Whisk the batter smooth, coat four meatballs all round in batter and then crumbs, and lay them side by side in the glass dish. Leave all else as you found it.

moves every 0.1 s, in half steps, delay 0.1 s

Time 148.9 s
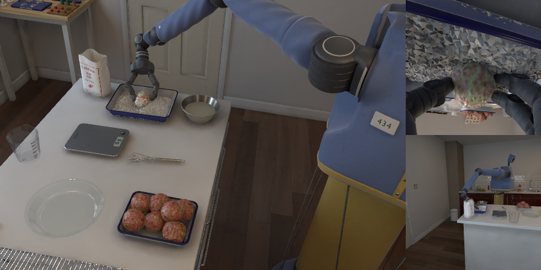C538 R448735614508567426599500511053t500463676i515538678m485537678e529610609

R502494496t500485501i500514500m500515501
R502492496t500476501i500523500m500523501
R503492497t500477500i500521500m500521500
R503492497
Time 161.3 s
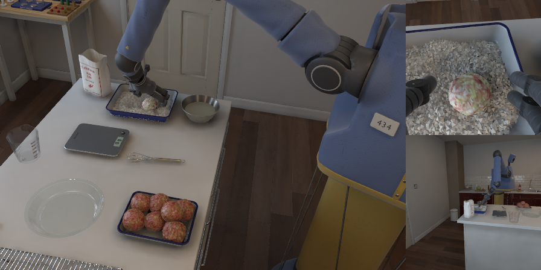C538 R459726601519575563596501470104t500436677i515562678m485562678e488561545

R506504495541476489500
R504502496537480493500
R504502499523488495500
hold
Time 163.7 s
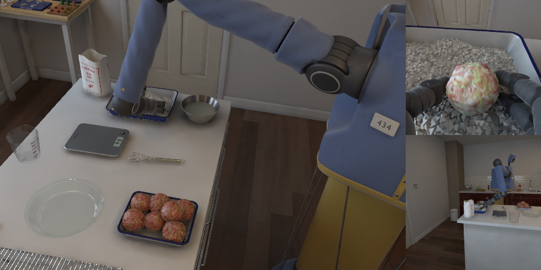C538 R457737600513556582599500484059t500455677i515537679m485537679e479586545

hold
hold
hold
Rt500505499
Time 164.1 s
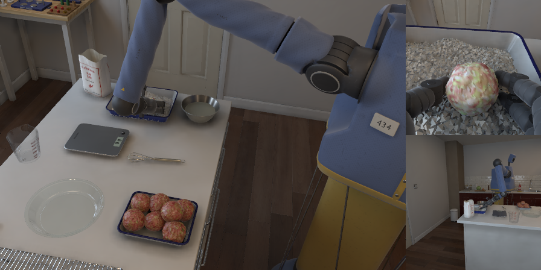C538 R457737600513556582599500484057t500458677i515537678m485537678e479586545

hold
hold
hold
R501498501
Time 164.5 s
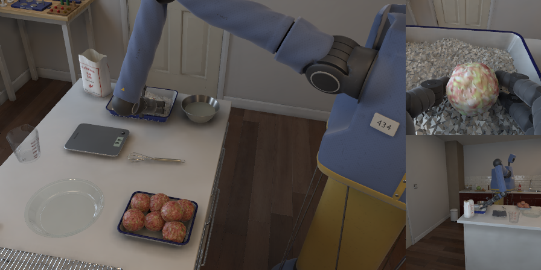C538 R457737600513556582599500484056t500458677i515537678m485536678e479586545

R503496506490500501500
R503494509479500503500
R505490514464500506500
R506490519453500508500
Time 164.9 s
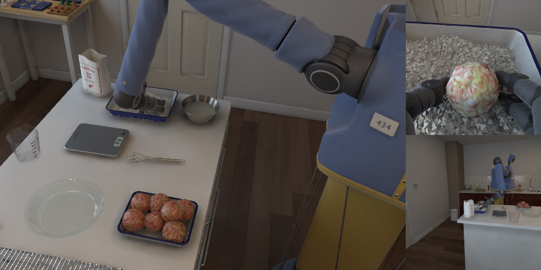C538 R457737601512567573599500484056t500459677i515537678m485536678e482575545

R508488523447500508500
R508488526443500509500
R506488527442500511500
R506490527443498509500
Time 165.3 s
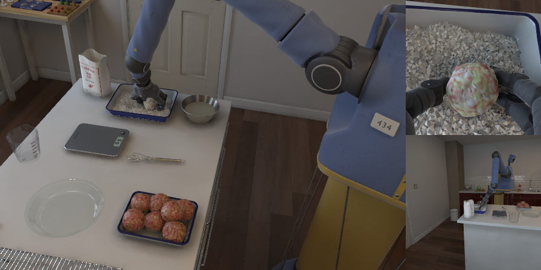C538 R458736605507590542599500484056t500459677i515537678m485536678e494556552

R508492526446498509500i500496499
R506492524447500508500
R506492521453500508500e533516562
R508494520456500508500e526528560
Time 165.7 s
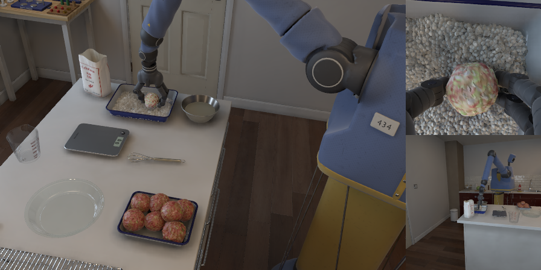C538 R459736609501600507599500484055t500458677i515536678m485536678e504553564

R506494519459500508500e529540569
R505494517463500507500e530546570
R507496516469500505500m500496499e526548563
R507496513473500503500e525550559
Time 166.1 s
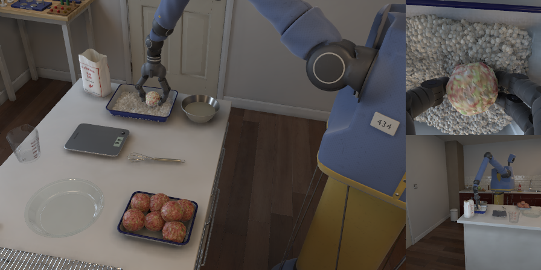C538 R460736612497598480599500484055t500459677i515536678m485536678e511559577

R504496510474500505500
R504496510474500505500
R504496510476500506500
R504498507477500505500
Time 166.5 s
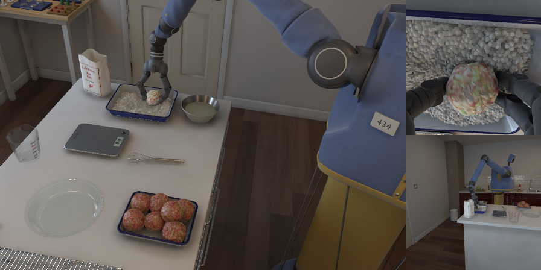C538 R460736614494592462599500484055t500459677i515536678m485535678e518567589

R504498507479500503500
R504498507481500504500
R503496506481500504500
R503496506481500504500
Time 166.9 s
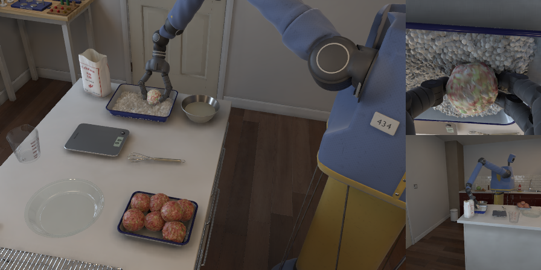C538 R461736616492586449599500484055t500459677i515536678m485535678e526575599

R504496507481500504500
R504498507481500504500
R503498506480498502500
R503496506480498502500
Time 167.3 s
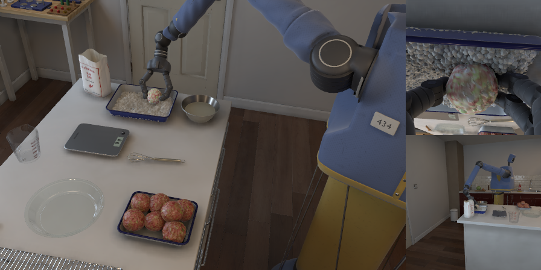C538 R461736617491577437599500485055t500459677i515536678m485535678e535587608

R503496506481500504500
R503492506484498504500
R500472500493490501500
R497454494503482500500
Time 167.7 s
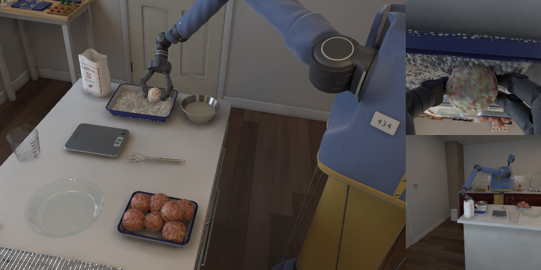C538 R461734619491569429599500488055t500459677i515536678m485535678e541595614

R489452483508478500500e461474473
R481458474510476499500e455472466
R477462467511476500500e449470463
R465472451511478500500e442472455
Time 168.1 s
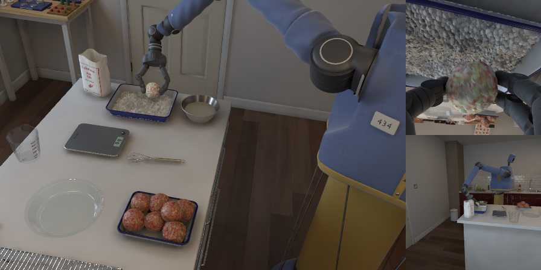C538 R458725614503575434600501505055t500459677i515536678m485535678e532584606

R451484433511478500500e438480451
R443492422511478500500e435486448
R442494417513478502500e435488448
R441494416511478503500e440492447
